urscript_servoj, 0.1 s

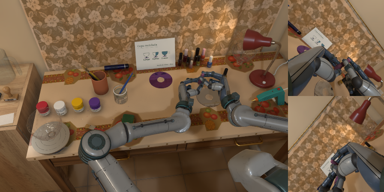R joints 117 52 64 120 -17 51 3, 618 -32 940, 53 85 1, 85 -53 6, 7, tips 17 36 121, 27 57 121, 5 59 122, -8 29 65, -17 31 57. L joints 114 42 64 117 -19 60 3, 620 -22 906, 53 -85 -2, -85 -53 -5, 10, tips 15 -34 122, 24 -58 122, 7 -61 122, -8 -29 65, -17 -31 57. Torso joints 544. Camera -84 227 1654, 65 -1 -76, -4 -100 -2
servoj([2.0506, 0.9154, 1.1148, 2.0987, -0.2976, 0.8925, 0.0591]) # right
rq_move(236) # right
set_thumb([0.017, 0.036, 0.121]) # right
set_index([0.027, 0.057, 0.121]) # right
set_middle([0.005, 0.059, 0.122]) # right
set_ring([-0.008, 0.029, 0.065]) # right
set_little([-0.017, 0.031, 0.057]) # right
servoj([1.9846, 0.7255, 1.1175, 2.0415, -0.3294, 1.0431, 0.0450]) # left
rq_move(228) # left
set_thumb([0.015, -0.034, 0.122]) # left
set_index([0.024, -0.058, 0.122]) # left
set_middle([0.007, -0.061, 0.122]) # left
set_ring([-0.008, -0.029, 0.065]) # left
set_little([-0.017, -0.031, 0.057]) # left
set_torso([0.544])

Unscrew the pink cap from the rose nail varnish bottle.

servoj([2.0401, 0.9343, 1.1236, 2.0865, -0.3013, 0.8144, 0.0907]) # right
rq_move(255) # right
set_thumb([0.022, 0.077, 0.093]) # right
set_index([0.021, 0.040, 0.114]) # right
set_middle([0.005, 0.038, 0.111]) # right
set_ring([-0.008, 0.029, 0.063]) # right
set_little([-0.016, 0.031, 0.057]) # right
servoj([1.9842, 0.7252, 1.1182, 2.0396, -0.3291, 1.0371, 0.0463]) # left
rq_move(255) # left
set_thumb([0.023, -0.077, 0.094]) # left
set_index([0.019, -0.036, 0.113]) # left
set_middle([0.004, -0.038, 0.109]) # left
set_ring([-0.008, -0.029, 0.063]) # left
set_little([-0.016, -0.031, 0.058]) # left
